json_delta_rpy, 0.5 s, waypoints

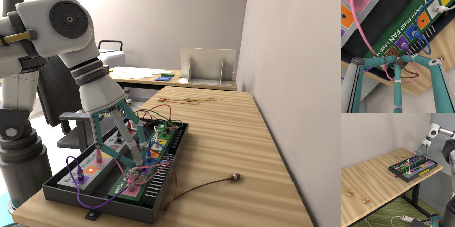R 304 -515 78, 34 -17 -92, 83 -41 38, 8, tips 0 -10 198, 9 6 199, -8 3 199. Base. Camera 187 -887 346, 44 82 -36, 89 -46 2

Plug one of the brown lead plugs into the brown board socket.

{"arm": {"position": {"x": 0.0, "y": 0.0, "z": 2.0}, "rotation": {"roll": 0.1, "pitch": 0.0, "yaw": -0.2}, "grip": 0.07, "thumb": {"thumb_x": 0.0, "thumb_y": 15.5, "thumb_z": -6.0}, "index": {"index_x": -22.5, "index_y": -14.2, "index_z": -10.9}, "middle": {"middle_x": 22.2, "middle_y": -11.5, "middle_z": -10.7}}, "base": {"forward": 0.2, "left": 0.4, "turn_left": 0.0}}
